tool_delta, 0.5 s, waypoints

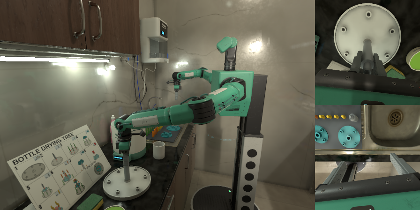R 184 318 1639, 0 100 0, 16 0 99, 110. L -168 481 777, 0 100 0, 5 0 -100, 27. Base. Camera 609, 0 23 97, 100 2 0

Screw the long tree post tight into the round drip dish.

R500499500 L500501500501501489515 B500500500
